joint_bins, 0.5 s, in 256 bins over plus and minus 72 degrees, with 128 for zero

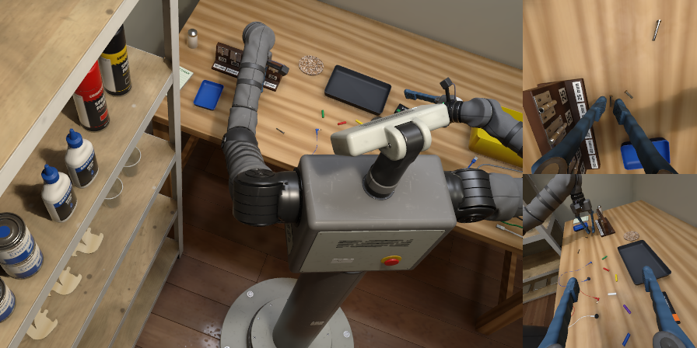R joints 9 81 -24 125 -86 37 -43, 474 -249 168, 47 69 -55, 82 -57 -2, 124. L joints 47 3 -14 67 74 -144 120, 641 171 32, 0 -7 -100, -76 65 -4, 15. Camera -526 396 1495, 50 -13 -86, -7 -99 11

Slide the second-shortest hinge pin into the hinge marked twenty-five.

128 128 128 128 128 128 128 255 128 127 128 127 127 127 133 31
